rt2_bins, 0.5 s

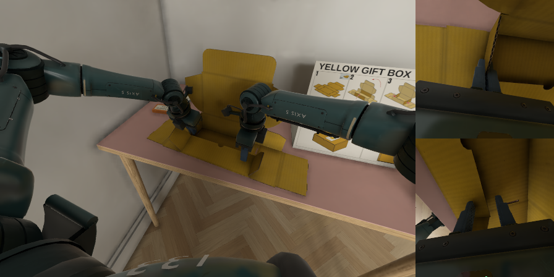R 518 74 34, 11 -1 -99, 99 -7 11, 39. L 555 293 32, 41 -5 -91, -14 -99 -1, 2. Base. Head 24 41. Camera 101 32 436, 70 30 -65, 40 -92 0

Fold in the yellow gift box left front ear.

0 96 129 172 131 146 132 172 128 128 130 128 128 128 255 128 128 128 128 128
